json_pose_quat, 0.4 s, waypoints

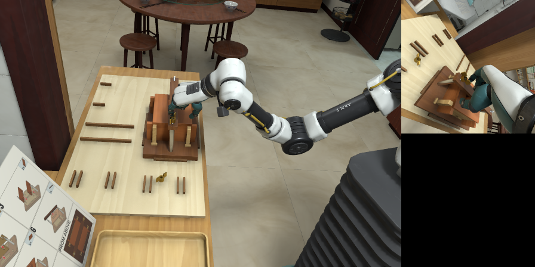R 541 -427 172, -4 -37 -93, 97 -25 6, 26, tips 15 19 124, 15 77 126, 7 44 74, -10 40 66, -21 39 60. Base. Camera 795 362 777, -29 -72 -63, -95 30 10
{"arm": {"position": [0.541, -0.427, 0.172], "rotation": [0.138, 0.781, 0.596, -0.128], "gripper": 0.026, "thumb": [0.015, 0.019, 0.124], "index": [0.015, 0.077, 0.126], "middle": [0.007, 0.044, 0.074], "ring": [-0.010, 0.040, 0.066], "little": [-0.021, 0.039, 0.060]}, "base": [0.000, 0.000, 0.000]}

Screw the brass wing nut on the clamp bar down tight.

{"arm": {"position": [0.534, -0.402, 0.171], "rotation": [0.140, 0.739, 0.648, -0.118], "gripper": 0.025, "thumb": [0.015, 0.019, 0.125], "index": [0.015, 0.073, 0.125], "middle": [0.007, 0.044, 0.073]}}
